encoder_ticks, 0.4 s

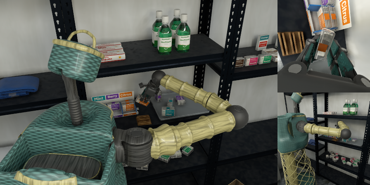R joints 83 61 101 119 -96 -63 -27, 717 -182 136, 36 41 -84, 93 -14 33, 31. Torso joints 741. Base. Camera -702 -350 1046, 85 12 -52, 13 -99 -3
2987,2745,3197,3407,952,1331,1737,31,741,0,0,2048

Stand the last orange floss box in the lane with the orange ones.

3045,2602,3127,3433,819,1186,1682,28,741,0,0,2048
